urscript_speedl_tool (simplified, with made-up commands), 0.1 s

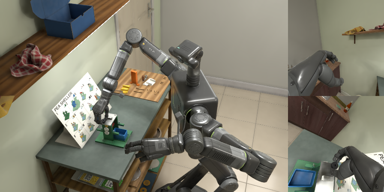R -281 1215 1413, 0 100 1, -60 1 -80, 27, tips 15 26 124, 24 67 125, 7 68 125, -10 41 64, -22 39 57. L -61 875 846, -67 65 35, 73 50 47, 61, tips 15 -8 124, 24 -85 125, 6 -85 125, -10 -40 66, -21 -39 59. Base. Camera 1382, -2 59 80, 100 3 0

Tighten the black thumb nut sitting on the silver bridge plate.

right: speedl(in_tool([-0.009, -0.006, 0.003, 0.00, 0.00, -0.44]), a=5)
right: rq_move(184)
right: set_thumb([0.000, 0.000, 0.000])
right: set_index([0.000, 0.000, 0.000])
right: set_middle([0.000, 0.000, 0.000])
right: set_ring([0.000, 0.000, 0.011])
right: set_little([0.000, 0.000, 0.000])
left: speedl(in_tool([0.009, 0.001, 0.003, 0.00, 0.00, 0.00]), a=5)
left: rq_move(91)
left: set_thumb([0.000, 0.000, 0.000])
left: set_index([0.000, 0.000, 0.000])
left: set_middle([0.000, 0.000, 0.000])
left: set_ring([0.000, 0.000, 0.000])
left: set_little([0.000, 0.000, 0.000])
set_base([0.000, 0.000, 0.00])
